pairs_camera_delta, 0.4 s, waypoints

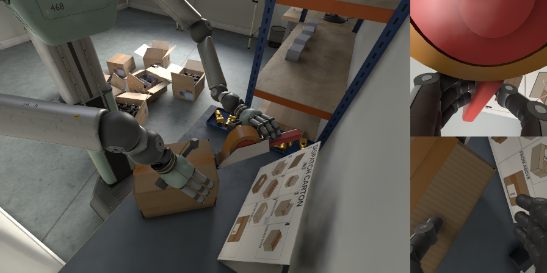R -36 139 634, 38 50 78, 72 36 -59, 91, tips 0 -55 145, 23 53 146, 0 53 147, -23 53 147. L 223 8 726, 50 62 -61, 2 69 72, 16, tips 0 23 145, 23 -7 144, 0 -11 146, -23 -15 146. Base. Camera 776, 4 -69 -72

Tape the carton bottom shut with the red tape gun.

R: position x=+1 y=+4 z=+6 rotation rx=-1.0 ry=+0.8 rz=-0.6 grip=-2 thumb thumb_x=+0 thumb_y=+2 thumb_z=+1 index index_x=+0 index_y=+0 index_z=+0 middle middle_x=+0 middle_y=+0 middle_z=+0 ring ring_x=+0 ring_y=-1 ring_z=+1 | L: position x=-2 y=+6 z=+5 rotation rx=-0.1 ry=-0.6 rz=+1.1 grip=-15 thumb thumb_x=+0 thumb_y=-32 thumb_z=-16 index index_x=+0 index_y=+12 index_z=-5 middle middle_x=+0 middle_y=+13 middle_z=-5 ring ring_x=+0 ring_y=+16 ring_z=-7 | base forward=+0 left=+0 turn_left=+0.0
